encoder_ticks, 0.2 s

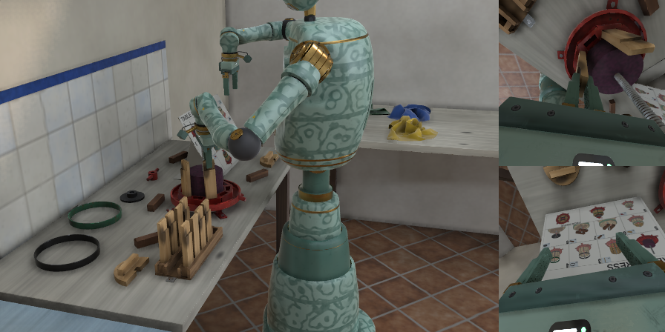R joints 119 85 -118 123 -123 105 -164, 338 -399 328, 0 0 -100, 20 98 0, 110. L joints 44 36 -59 115 97 -116 -54, 370 127 192, 0 -16 -99, 38 -91 14, 10. Torso joints 451. Base. Camera 115 1821 821, 6 -93 -35, -100 -6 -2
3398,3012,701,3444,652,3242,181,110,2551,2459,1374,3354,3155,730,1431,10,451,0,0,2048

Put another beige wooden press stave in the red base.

3399,3012,701,3445,652,3242,181,110,2603,2407,1303,3327,3170,659,1531,0,451,0,0,2048
